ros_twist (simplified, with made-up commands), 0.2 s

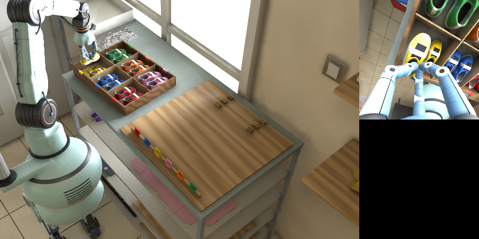R 248 -381 926, -3 -1 -100, -100 0 3, 1, tips 0 -11 146, 6 4 146, -6 3 146. Base. Camera -1265 309 2144, 54 -45 -71, -63 -77 1

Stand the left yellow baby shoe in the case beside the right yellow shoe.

twist: {linear: {x: 0.005, y: -0.002, z: -0.045}, angular: {x: -0.04, y: 0.01, z: 0.00}}
gripper: {position: 0.000}
thumb: {thumb_x: 0.000, thumb_y: 0.000, thumb_z: 0.000}
index: {index_x: 0.000, index_y: 0.000, index_z: 0.000}
middle: {middle_x: 0.000, middle_y: 0.000, middle_z: 0.000}
cmd_vel: {linear: {x: 0.000, y: 0.000}, angular: {z: 0.00}}
